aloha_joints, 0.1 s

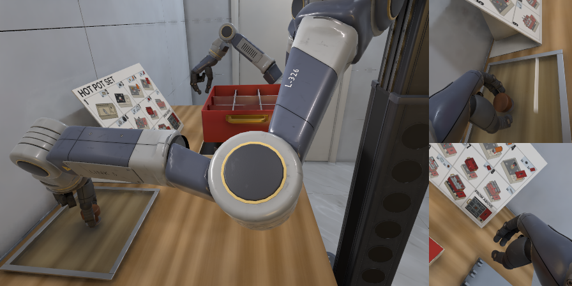R joints 64 31 -39 104 41 -94 -23, 463 -347 143, 0 0 -100, 96 26 0, 14, tips 15 32 125, 24 61 126, 6 61 125, -10 40 66, -22 39 60. L joints 56 54 -71 65 78 -65 -53, 561 288 38, 0 1 -100, -64 77 1, 45, tips 15 -17 124, 24 -76 125, 7 -77 126, -10 -40 66, -22 -39 59. Torso joints 599. Base. Camera 190 653 399, 21 -88 -43, -98 -21 -5
[0.969, 0.939, -1.240, 1.137, 1.364, -1.136, -0.928, 0.47, 0.015, -0.017, 0.124, 0.024, -0.076, 0.125, 0.007, -0.077, 0.126, -0.010, -0.040, 0.066, -0.022, -0.039, 0.059, 1.112, 0.548, -0.675, 1.817, 0.723, -1.636, -0.406, 0.15, 0.015, 0.032, 0.125, 0.024, 0.061, 0.126, 0.006, 0.061, 0.125, -0.010, 0.040, 0.066, -0.022, 0.039, 0.060, 0.599, 0.000, 0.000, 0.000]

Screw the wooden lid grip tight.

[1.060, 0.862, -1.309, 1.343, 1.036, -1.008, -0.365, 0.47, 0.015, -0.017, 0.124, 0.024, -0.076, 0.125, 0.007, -0.077, 0.126, -0.010, -0.040, 0.066, -0.021, -0.039, 0.059, 1.110, 0.550, -0.675, 1.815, 0.723, -1.635, -0.404, 0.15, 0.015, 0.031, 0.125, 0.024, 0.062, 0.126, 0.006, 0.061, 0.125, -0.010, 0.040, 0.066, -0.022, 0.039, 0.060, 0.599, 0.000, 0.000, 0.000]
